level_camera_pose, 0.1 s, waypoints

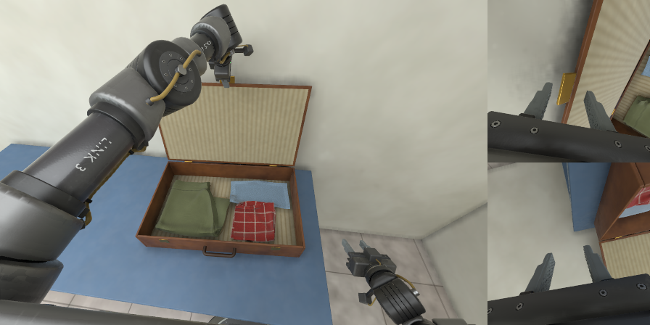R 369 673 237, 6 57 82, -100 0 7, 48. L -63 336 733, 4 79 61, -5 61 -79, 53. Base. Head 5 48. Camera 880, 0 74 67, 100 0 0
R592668309506557582400500507048 L484584433504579561495561421053 B500500500 E500500

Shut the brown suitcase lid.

R592668309506558581400500507048 L484586434504579561495561421053 B500500501
